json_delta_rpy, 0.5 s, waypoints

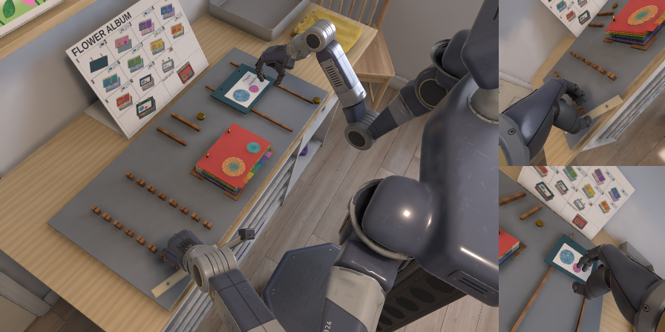R 519 -261 129, 0 0 -100, 100 -1 0, 30, tips 15 24 124, 23 69 125, 7 69 125, -10 40 66, -22 39 59. L 392 317 75, 0 0 -100, -95 31 0, 30, tips 15 -24 124, 24 -69 125, 7 -69 125, -10 -41 65, -21 -39 60. Base. Camera 161 547 941, 24 -51 -83, -85 -53 7

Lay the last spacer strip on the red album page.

{"right": {"position": {"x": -0.1, "y": 0.0, "z": 0.1}, "thumb": {"thumb_x": -0.2, "thumb_y": 0.7, "thumb_z": 0.1}, "index": {"index_x": 0.0, "index_y": 0.1, "index_z": 0.0}, "middle": {"middle_x": 0.0, "middle_y": -0.2, "middle_z": 0.5}, "ring": {"ring_x": 0.0, "ring_y": -0.1, "ring_z": -0.4}, "little": {"little_x": 0.2, "little_y": 0.0, "little_z": 0.1}}, "left": {"position": {"x": -1.2, "y": 1.8, "z": -46.2}, "rotation": {"roll": -0.1, "pitch": 0.1, "yaw": -0.1}, "thumb": {"thumb_x": -0.1, "thumb_y": 0.2, "thumb_z": 0.0}, "index": {"index_x": 0.0, "index_y": -0.1, "index_z": 0.0}, "middle": {"middle_x": 0.0, "middle_y": -0.1, "middle_z": 0.0}, "ring": {"ring_x": -0.1, "ring_y": 0.7, "ring_z": 0.7}, "little": {"little_x": 0.3, "little_y": 0.0, "little_z": -0.4}}, "base": {"forward": 0.0, "left": 0.1, "turn_left": 0.0}}
